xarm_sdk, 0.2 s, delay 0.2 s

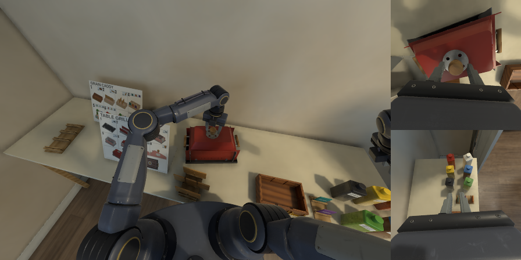R 158 -613 397, -16 -59 -79, -96 26 0, 17. L 507 -156 213, 0 0 -100, -48 -88 0, 55. Base. Camera 48 -11 789, 63 -7 -77, -11 -99 0
right.set_servo_cartesian([158.4, -613.2, 397.0, 179.7, -37.9, -105.0])
right.set_gripper_position(133)
left.set_servo_cartesian([506.7, -156.1, 213.0, -179.8, 0.0, -28.8])
left.set_gripper_position(427)
base.move(0.0, 0.0, 0.0)

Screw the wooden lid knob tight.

right.set_servo_cartesian([158.4, -613.1, 397.0, 179.8, -37.9, -105.1])
left.set_servo_cartesian([499.3, -149.8, 237.8, -180.4, -2.7, -28.9])
base.move(0.1, 0.0, 0.0)
